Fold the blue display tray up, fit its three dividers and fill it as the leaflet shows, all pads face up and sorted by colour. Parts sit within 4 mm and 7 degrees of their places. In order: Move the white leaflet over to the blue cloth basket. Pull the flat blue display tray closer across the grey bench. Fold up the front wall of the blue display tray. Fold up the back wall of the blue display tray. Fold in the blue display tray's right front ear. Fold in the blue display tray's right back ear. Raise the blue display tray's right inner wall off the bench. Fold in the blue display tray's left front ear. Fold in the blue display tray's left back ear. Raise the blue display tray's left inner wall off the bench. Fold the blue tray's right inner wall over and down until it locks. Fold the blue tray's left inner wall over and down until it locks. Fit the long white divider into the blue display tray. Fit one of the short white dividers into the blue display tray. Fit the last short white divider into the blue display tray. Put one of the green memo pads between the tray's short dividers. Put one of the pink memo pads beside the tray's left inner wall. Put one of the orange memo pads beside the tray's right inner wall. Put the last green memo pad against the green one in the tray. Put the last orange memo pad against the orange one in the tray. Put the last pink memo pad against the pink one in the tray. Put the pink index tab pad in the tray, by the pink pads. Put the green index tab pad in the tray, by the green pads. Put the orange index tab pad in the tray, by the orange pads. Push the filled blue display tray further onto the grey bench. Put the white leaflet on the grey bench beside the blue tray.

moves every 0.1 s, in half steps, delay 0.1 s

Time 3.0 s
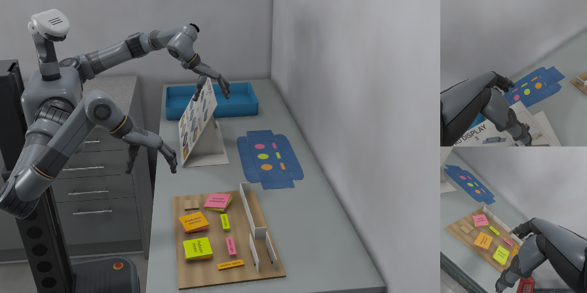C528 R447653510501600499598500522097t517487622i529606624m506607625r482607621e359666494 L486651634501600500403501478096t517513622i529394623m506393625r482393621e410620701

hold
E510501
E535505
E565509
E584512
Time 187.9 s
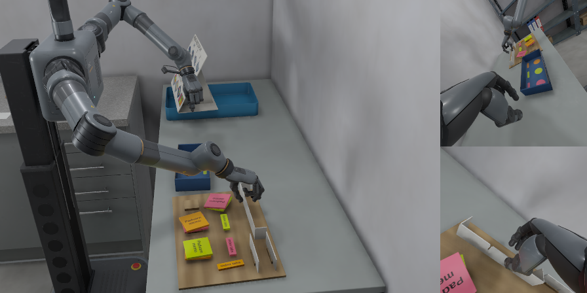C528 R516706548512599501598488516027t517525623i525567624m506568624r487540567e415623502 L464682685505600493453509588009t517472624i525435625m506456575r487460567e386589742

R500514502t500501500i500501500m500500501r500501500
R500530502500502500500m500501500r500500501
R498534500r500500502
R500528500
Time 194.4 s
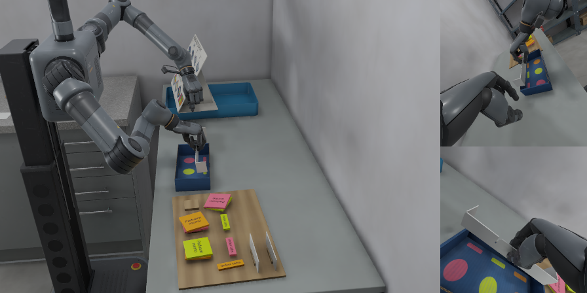C528 R471699624520598507598479505000t517538623i524552624m506552624r487542557e425654529 L465682685505600493453509588009t517472624i525435625m506456575r487460567e386589742

R502508500500500512500
R502510500498498512500
R500512500498498512500
R500518500
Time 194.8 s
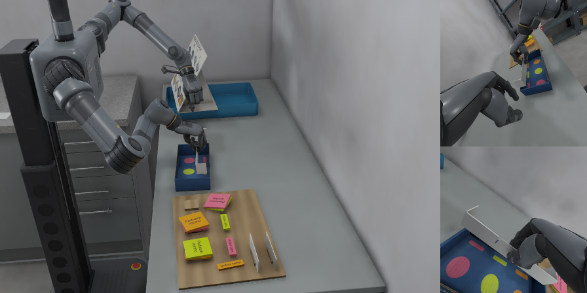C528 R471701624513599506599487506000t517538623i524552624m506552624r487542557e426654530 L465682685505600493453509588009t517472624i525435625m506456575r487460567e386589742

R500522498
R500518494
R500510490
R500506486
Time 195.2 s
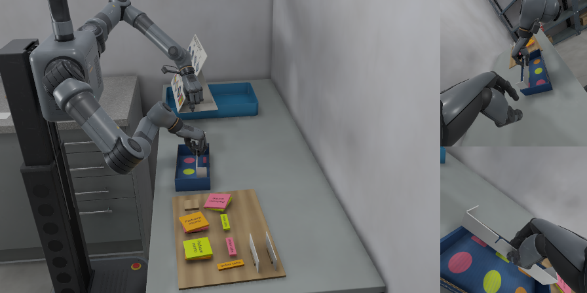C528 R471705623511599506599489506000t517538623i524552624m506552624r487542557e425654529 L464682685505600493453509588009t517472624i525435625m506456575r487460567e386589742

R500504486498500500500
R500508494494500500500
R500512500492500500500
R500516504492500498500
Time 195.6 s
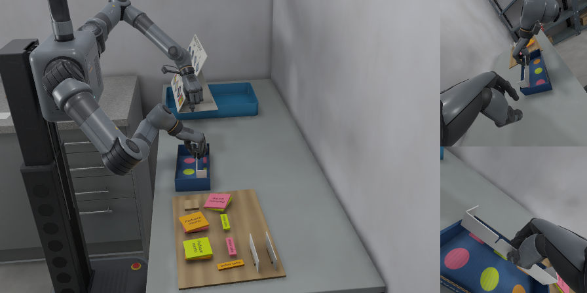C528 R471707621511599503599489507000t517538623i524552624m506552624r487542557e424655529 L464682685505600493453509588009t517472624i525435625m506456575r487460567e386589742

R500520504492500498500e508502514
R500524502
R502526500
R500528500
